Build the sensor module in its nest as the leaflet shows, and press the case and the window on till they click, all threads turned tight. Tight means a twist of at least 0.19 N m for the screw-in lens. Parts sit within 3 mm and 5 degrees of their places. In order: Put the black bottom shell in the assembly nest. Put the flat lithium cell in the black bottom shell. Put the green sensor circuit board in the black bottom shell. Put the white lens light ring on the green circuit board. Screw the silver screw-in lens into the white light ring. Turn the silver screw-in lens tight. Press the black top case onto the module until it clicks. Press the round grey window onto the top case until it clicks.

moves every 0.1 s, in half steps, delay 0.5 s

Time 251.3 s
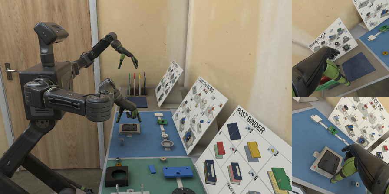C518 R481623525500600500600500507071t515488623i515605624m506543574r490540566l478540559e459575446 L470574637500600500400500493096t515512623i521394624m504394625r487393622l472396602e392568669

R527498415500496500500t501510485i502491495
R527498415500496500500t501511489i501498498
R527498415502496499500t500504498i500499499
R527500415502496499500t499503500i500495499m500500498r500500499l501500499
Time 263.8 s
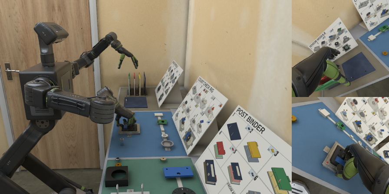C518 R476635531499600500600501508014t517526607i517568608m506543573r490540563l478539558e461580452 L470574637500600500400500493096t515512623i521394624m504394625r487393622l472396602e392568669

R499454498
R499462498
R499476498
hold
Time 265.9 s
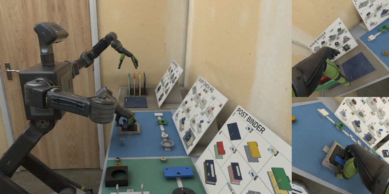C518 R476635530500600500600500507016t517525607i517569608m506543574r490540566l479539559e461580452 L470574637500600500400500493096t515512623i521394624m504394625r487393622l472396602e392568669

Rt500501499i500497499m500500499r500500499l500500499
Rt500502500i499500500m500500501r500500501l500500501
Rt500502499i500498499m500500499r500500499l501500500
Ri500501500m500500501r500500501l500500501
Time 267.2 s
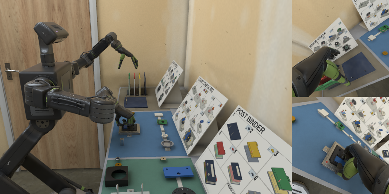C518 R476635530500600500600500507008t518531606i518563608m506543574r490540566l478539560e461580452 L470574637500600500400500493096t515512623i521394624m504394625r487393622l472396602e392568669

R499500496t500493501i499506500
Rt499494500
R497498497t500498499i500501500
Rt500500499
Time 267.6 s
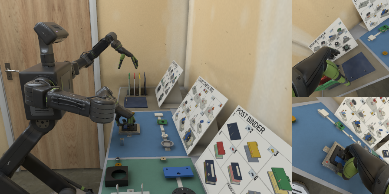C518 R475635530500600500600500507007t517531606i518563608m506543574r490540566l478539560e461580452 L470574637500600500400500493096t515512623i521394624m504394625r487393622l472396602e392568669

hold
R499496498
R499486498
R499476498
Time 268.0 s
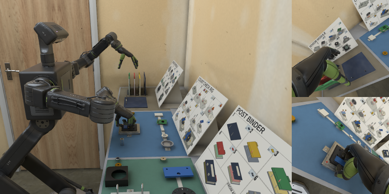C518 R476635530500600500600500507017t517525607i517569608m506543574r490540566l478539560e461580452 L470574637500600500400500493096t515512623i521394624m504394625r487393622l472396602e392568669

R499464498
R499456498
R497456497
R497464497
R499478498
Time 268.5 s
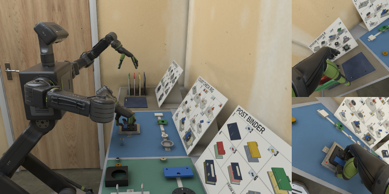C518 R476633530500600500600500507016t517525606i517569608m506543574r490540566l478539560e461579452 L470574637500600500400500493096t515512623i521394624m504394625r487393622l472396602e392568669

hold
hold
hold
R521498506502508499500
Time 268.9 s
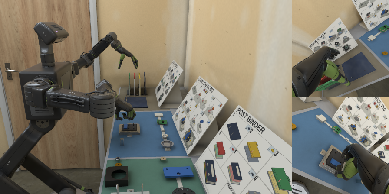C518 R475625530500600500600500507016t517525606i517569608m506543574r490540566l478539560e461574452 L470574637500600500400500493096t515512623i521394624m504394625r487393622l472396602e392568669

R546498516502516499500
R572498528500524500500
R591498535500530500500
R602498538499532498500
R602498538500532497500
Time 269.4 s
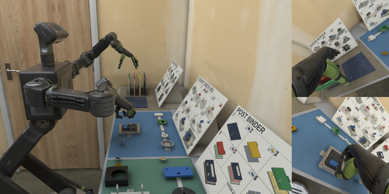C518 R476623530500600500600500507016t517525606i517569608m506543574r490540566l478539560e461573452 L470574637500600500400500493096t515512623i521394624m504394625r487393622l472396602e392568669

R602496538500532497500
R601496537500532497500
R595500534500530497500
R589508532500528497500
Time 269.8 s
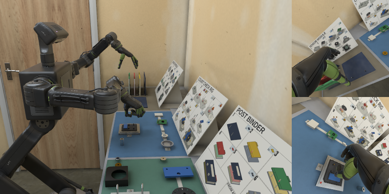C518 R490623536499600500599501490016t517525606i517569608m506543574r490540566l478539560e464573461 L470574637500600500400500493096t515512623i521394624m504394625r487393622l472396602e392568669

R561524521500520497500
R530538511500510497500
R510532502
hold
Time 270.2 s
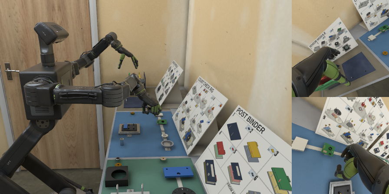C518 R513623545499600499594501466016t517525606i517569608m506543574r490540566l478539560e467572479 L470574637500600500400500493096t515512623i521394624m504394625r487393622l472396602e392568669

hold
R497496497502500499500
R499498498
hold
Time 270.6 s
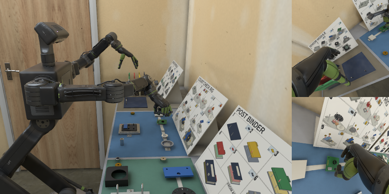C518 R527628550499600499588501453016t517525606i517569608m506543574r490540566l478539560e465575495 L470574637500600500400500493096t515512623i521394624m504394625r487393622l472396602e392568669

R499510498
R497524500
R497530500
R497528500
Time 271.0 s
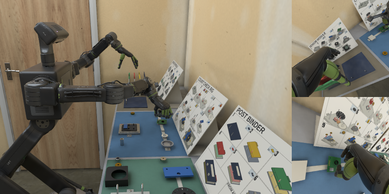C518 R527630550500600500588500453016t517525606i517569608m506543574r490540566l478539560e465576495 L470574637500600500400500493096t515512623i521394624m504394625r487393622l472396602e392568669

R499516498
hold
hold
Rt501503501i501496500
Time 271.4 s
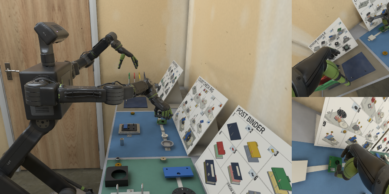C518 R527633550500600500588500452016t517525606i517569608m506543574r490540566l478539560e465578496 L470574637500600500400500493096t515512623i521394624m504394625r487393622l472396602e392568669

Rt501504501i501495500
Ri501495500
Rt500503501i500495500
Ri500495500
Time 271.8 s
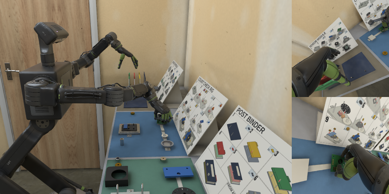C518 R527636551500600500588500453016t517525606i517569608m506543574r490540566l478539560e465580496 L470574637500600500400500493096t515512623i521394624m504394625r487393622l472396602e392568669

Rt500502500i500495500
Rt501503500i500499500
Rt501503500i500501500
Rt500500499i500498499
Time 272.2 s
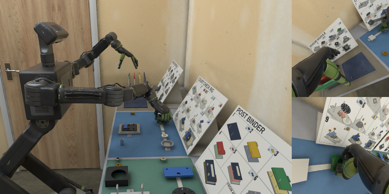C518 R527636551500600500588500453010t517529606i518564608m506543574r490540566l478539560e465580496 L470574637500600500400500493096t515512623i521394624m504394625r487393622l472396602e392568669

Rt501501499i501495498m500500498r500501498l501500498
Rt500501499m500500497r500500497
Rt500503499m500500497r500500497l501500497
Ri501495498m500500497r500500497
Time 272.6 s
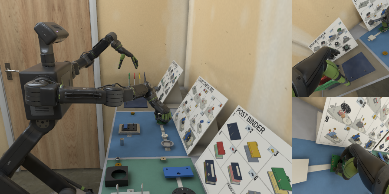C518 R527637551500600500588500453005t517532606i518560608m506543574r490540566l478539560e465580496 L470574637500600500400500493096t515512623i521394624m504394625r487393622l472396602e392568669

Rt500503499i501494498m500500497r500500497l500500498
Rt500504498m500500497r500500497l500500498
Ri501493497m500500497r500500497l500501498
hold
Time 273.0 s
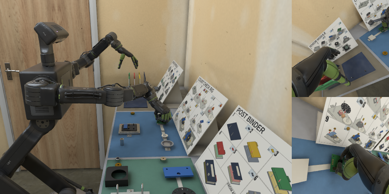C518 R527637551500600500588500453004t518532606i518559608m506543572r490540564l479539558e465580496 L470574637500600500400500493096t515512623i521394624m504394625r487393622l472396602e392568669

Rt500505497i501492496m500500497r500501498l501501498
R497492497
R497480497m500501497r500501498l500501498
R500458497
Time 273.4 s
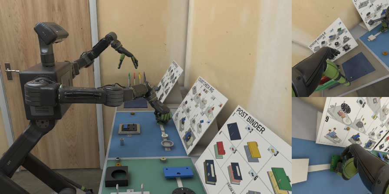C518 R527637551500600500588500453004t518532606i519560608m506543568r490540561l479539555e465580496 L470574637500600500400500493096t515512623i521394624m504394625r487393622l472396602e392568669

R497440497
R473440487500498500500m500501499r500501499l500501499e505476469
R444452472500494500500e510482441
R424472458500492500500e507490420
R411488453500490500500t499505497r499501499e503496418
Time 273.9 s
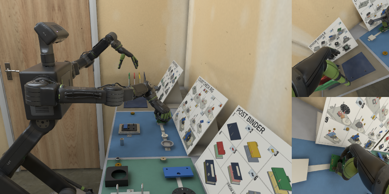C518 R527635551500600500588500452004t518533606i518560608m506544564r490541558l479541553e465579496 L470574637500600500400500493096t515512623i521394624m504394625r487393622l472396602e392568669

R404498451500488503500e498502422
R404500451500488503500
R404498451500490503500e492484438
R404500451498490501500e490466443
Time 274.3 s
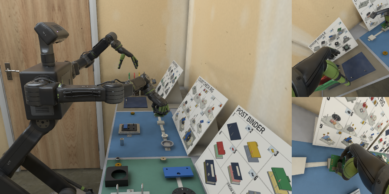C518 R522624548500600500589500454005t518533606i518559608m506545563r490542557l478542551e466574489 L470574637500600500400500493096t515512623i521394624m504394625r487393622l472396602e392568669

R418508457498490501500e490466458
R434518467500492503500e492484473
R460528479
R481536490
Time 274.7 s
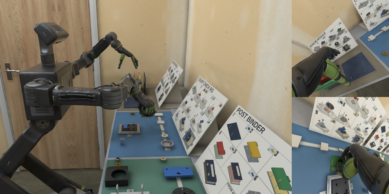C518 R502623538501600500593499462005t518533606i518560608m506545563r490543556l478542551e466573471 L470574637500600500400500493096t515512623i521394624m504394625r487393622l472396602e393568668

R493526495
hold
hold
hold
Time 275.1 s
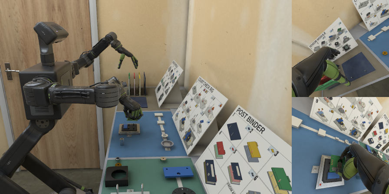C518 R485624529501600500595499469005t517533606i518560608m506545563r490543556l478542551e464567461 L470574637500600500400500493096t515512623i521394624m504394625r487393622l472396602e392567669

R499502498507498499500
R499504498513496497500
R499504496515496495500
R497504497515496495500
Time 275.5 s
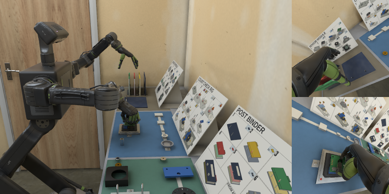C518 R483630528500600500595500469005t517533606i518560608m506545563r490543556l478542551e464570460 L470574637500600500400500493096t515512623i521394624m504394625r487393622l472396602e392567669

R497502497511498498500
R497500497504500499500
hold
hold
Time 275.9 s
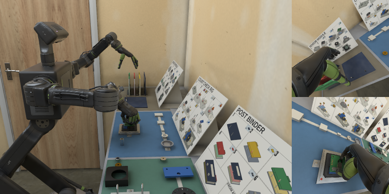C518 R483630528501600504595501470005t517533606i518560608m506545563r490543556l478542551e463571458 L470574637500600500400500493096t515512623i521394624m504394625r487393622l472396602e392567669

R499500498
R500502500500498500500
R499506498
R499506498
